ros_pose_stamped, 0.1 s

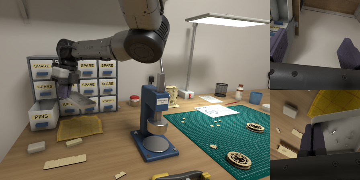R 488 -180 165, -5 22 -98, 69 -70 -19, 2. L 496 84 397, 0 0 -100, 0 100 0, 94. Base. Camera -130 -267 351, 91 -31 -27, -31 -95 3
right_pose: {position: {x: 0.4882, y: -0.1796, z: 0.1652}, orientation: {x: -0.921, y: -0.374, z: -0.019, w: 0.110}}
right_gripper: {position: 0.0017}
left_pose: {position: {x: 0.4960, y: 0.0840, z: 0.3970}, orientation: {x: 0.000, y: 1.000, z: 0.000, w: 0.000}}
left_gripper: {position: 0.0940}
base: {forward: 0.0000, left: 0.0000, turn_left: 0.000}

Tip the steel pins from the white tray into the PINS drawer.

right_pose: {position: {x: 0.4907, y: -0.1485, z: 0.1801}, orientation: {x: -0.938, y: -0.310, z: -0.051, w: 0.147}}
right_gripper: {position: 0.0000}
base: {forward: 0.0000, left: -0.0002, turn_left: 0.000}
